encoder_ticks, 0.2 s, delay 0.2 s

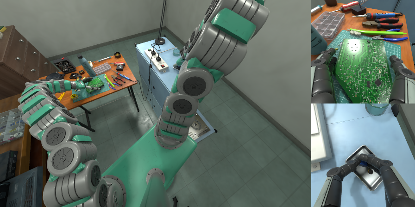R joints 61 6 8 33 -16 -1 64, 366 -676 878, 42 -34 -84, -50 -86 10, 3, tips 0 -13 145, 12 -1 143, -12 15 146. L joints -28 27 18 7 49 27 -22, 793 -87 776, 0 -81 -59, -100 0 -1, 126, tips 0 73 145, 12 -72 147, -12 -73 147. Camera -3 -46 1474, 36 -35 -87, -70 -71 0
2741,2118,2144,2428,1866,2042,2778,3,0,-13,145,12,-1,143,-12,15,146,1735,2358,2252,2131,2608,2357,1795,126,0,73,145,12,-72,147,-12,-73,147

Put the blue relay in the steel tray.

2741,2119,2144,2428,1867,2041,2778,5,0,-15,145,12,0,143,-12,17,146,1735,2358,2251,2130,2608,2357,1796,126,0,75,145,12,-74,146,-12,-74,146
